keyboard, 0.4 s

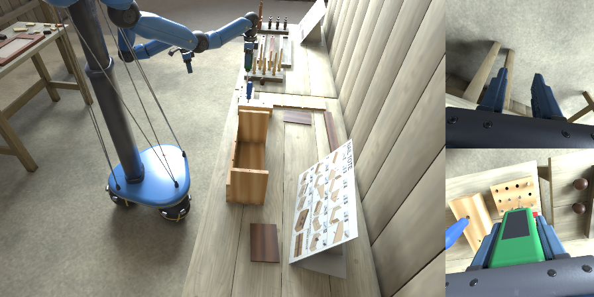R 138 761 1481, -1 100 0, 17 0 99, 46. L -207 873 1604, 12 99 4, -19 -1 98, 36. Base. Camera 993, 0 69 72, 100 1 0

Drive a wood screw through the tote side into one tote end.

R> d1 f33 l1 x10
